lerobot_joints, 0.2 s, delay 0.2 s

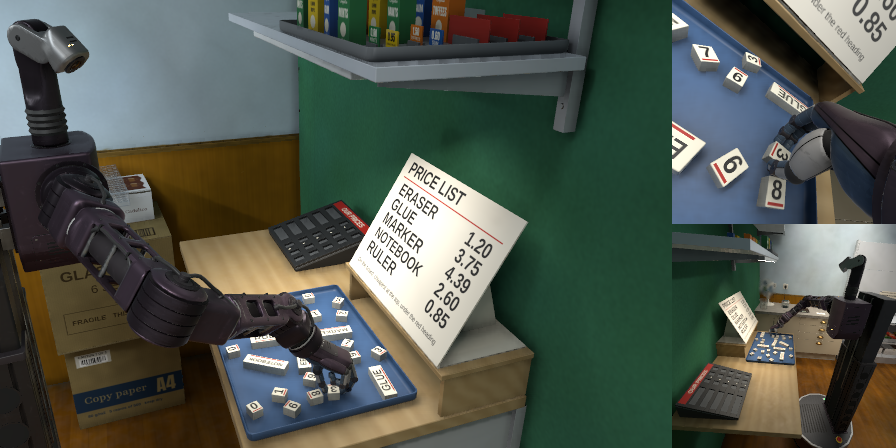R joints 59 76 -92 107 30 -47 80, 455 -367 23, 0 0 -100, 94 -33 0, 18, tips 13 24 104, 20 54 105, 6 54 105, -8 34 54, -18 33 49. Torso joints 692. Base. Camera 60 -1177 758, 40 82 -40, 90 -44 1
{"j1.pos": 59.2, "j2.pos": 75.9, "j3.pos": -91.6, "j4.pos": 106.8, "j5.pos": 30.4, "j6.pos": -47.5, "j7.pos": 79.8, "grip.pos": 22, "thumb_x.pos": 12.6, "thumb_y.pos": 23.8, "thumb_z.pos": 104.1, "index_x.pos": 19.6, "index_y.pos": 54.1, "index_z.pos": 105.0, "middle_x.pos": 5.6, "middle_y.pos": 53.8, "middle_z.pos": 104.9, "ring_x.pos": -8.3, "ring_y.pos": 33.5, "ring_z.pos": 53.7, "little_x.pos": -17.6, "little_y.pos": 32.6, "little_z.pos": 48.8, "t1.pos": 692.5, "forward.pos": 0.0, "left.pos": 0.0, "turn_left.pos": 0.0}

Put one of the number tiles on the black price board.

{"j1.pos": 62.3, "j2.pos": 78.7, "j3.pos": -90.2, "j4.pos": 110.1, "j5.pos": 35.3, "j6.pos": -49.0, "j7.pos": 73.3, "grip.pos": 4, "thumb_x.pos": 13.4, "thumb_y.pos": 36.8, "thumb_z.pos": 100.7, "index_x.pos": 18.9, "index_y.pos": 48.5, "index_z.pos": 103.5, "middle_x.pos": 5.4, "middle_y.pos": 46.9, "middle_z.pos": 103.1, "ring_x.pos": -8.3, "ring_y.pos": 33.5, "ring_z.pos": 51.7, "little_x.pos": -17.4, "little_y.pos": 33.1, "little_z.pos": 45.7, "t1.pos": 692.5, "forward.pos": -0.1, "left.pos": 0.1, "turn_left.pos": 0.0}
